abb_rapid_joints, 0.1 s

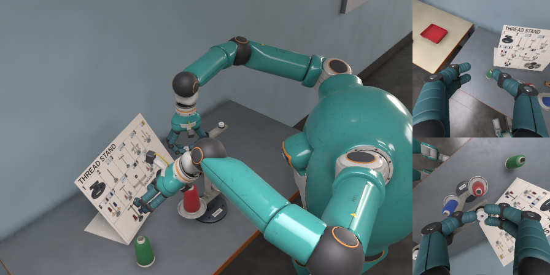R joints 114 33 -76 78 102 -91 46, 496 25 346, 6 3 -100, 92 39 7, 11, tips 0 -15 129, 12 12 130, -12 13 131. L joints 98 95 -68 117 -98 59 -48, 541 299 432, 70 -14 -70, -20 -98 0, 38, tips 0 28 146, 12 -27 146, -12 -27 146. Torso joints 471. Base. Camera 285 905 1088, 13 -78 -61, -99 -13 -5
T_ROB_R: MoveAbsJ [113.5,32.5,-76.4,77.6,102.1,-90.6,46.4], vmax, fine, tool0;
T_ROB_R: g_MoveTo 10.7;
T_ROB_R: Set_thumb [0.0,-15.3,128.9];
T_ROB_R: Set_index [11.5,12.1,130.3];
T_ROB_R: Set_middle [-11.5,13.0,130.5];
T_ROB_L: MoveAbsJ [97.7,95.1,-68.0,117.0,-97.7,58.6,-48.4], vmax, fine, tool0;
T_ROB_L: g_MoveTo 37.5;
T_ROB_L: Set_thumb [0.0,27.9,145.6];
T_ROB_L: Set_index [11.5,-26.7,146.1];
T_ROB_L: Set_middle [-11.5,-26.7,146.3];
Set_torso [471.2];
Set_base [0.0,0.0,0.0];

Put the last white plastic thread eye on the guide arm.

T_ROB_R: g_MoveTo 7.2;
T_ROB_R: Set_thumb [0.0,-14.3,128.9];
T_ROB_R: Set_index [11.5,11.1,130.3];
T_ROB_R: Set_middle [-11.5,11.0,129.5];
T_ROB_L: Set_thumb [0.0,27.9,145.7];
T_ROB_L: Set_index [11.5,-27.7,146.1];
T_ROB_L: Set_middle [-11.5,-26.9,146.4];
Set_base [0.0,-0.1,0.0];
